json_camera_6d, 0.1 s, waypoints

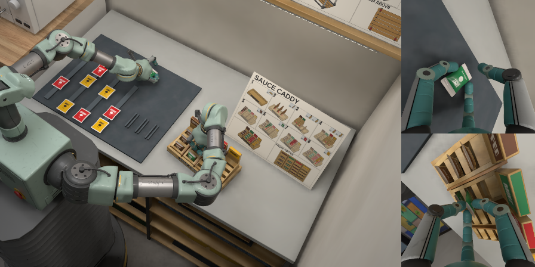R -8 58 1731, -24 51 83, 96 26 12, 12, tips 0 -12 146, 15 9 147, -11 5 145. L -214 -282 2002, 34 -13 93, 44 -86 -28, 42, tips 0 29 147, 27 -13 146, -26 -13 147. Base. Camera 1575, 9 -54 -84
{"right": {"position": [-0.008, 0.058, 1.731], "rotation": [0.153, -0.821, 0.550, 0.959, 0.257, 0.117], "gripper": 0.012, "thumb": [0.000, -0.012, 0.146], "index": [0.015, 0.009, 0.147], "middle": [-0.011, 0.005, 0.145]}, "left": {"position": [-0.214, -0.282, 2.002], "rotation": [-0.834, -0.500, 0.232, 0.436, -0.856, -0.279], "gripper": 0.042, "thumb": [0.000, 0.029, 0.147], "index": [0.027, -0.013, 0.146], "middle": [-0.026, -0.013, 0.147]}, "base": [0.000, 0.000, 0.000]}

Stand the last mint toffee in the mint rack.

{"right": {"position": [-0.016, 0.060, 1.745], "rotation": [0.151, -0.772, 0.618, 0.982, 0.191, -0.001], "gripper": 0.000, "thumb": [0.000, -0.011, 0.145], "index": [0.010, 0.005, 0.145], "middle": [-0.009, 0.007, 0.144]}, "left": {"position": [-0.215, -0.280, 2.006], "rotation": [-0.837, -0.496, 0.230, 0.434, -0.859, -0.273], "gripper": 0.000, "thumb": [0.000, 0.009, 0.138], "index": [0.000, 0.000, 0.132], "middle": [0.001, 0.001, 0.132]}, "base": [0.000, -0.001, 0.000]}
